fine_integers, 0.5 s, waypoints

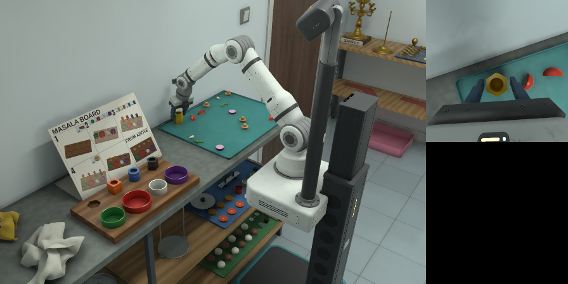R 739 -60 51, 34 -9 -94, -24 -97 0, 58. Base. Camera -558 1334 1043, 52 -68 -52, -79 -61 1
73942,-6040,5064,30261,-3732,5494,5774,0,0,0

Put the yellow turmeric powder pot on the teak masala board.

73914,-5968,4480,30260,-3732,5506,3174,-3,-1,-1
